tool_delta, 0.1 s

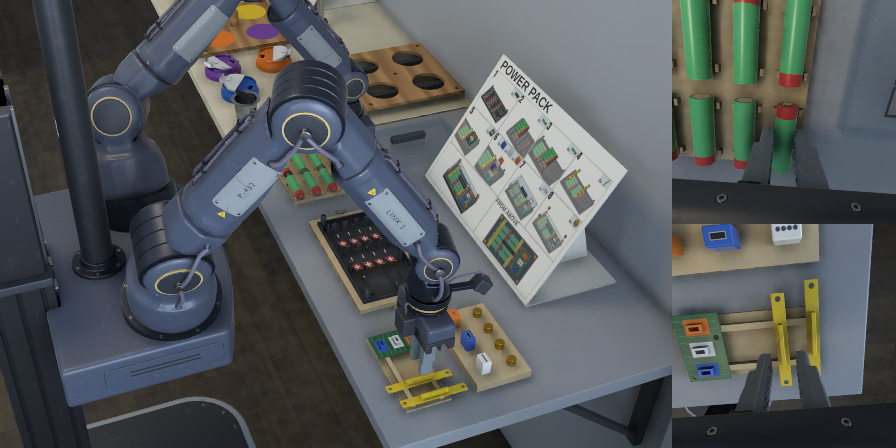R 154 1101 1033, 0 100 0, 35 0 -94, 22. L 39 1143 1591, 1 100 0, 93 -1 37, 17. Base. Camera 1169, 1 63 78, 100 -2 0

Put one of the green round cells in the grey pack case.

R500500500 L500500485500500501483 B500500500
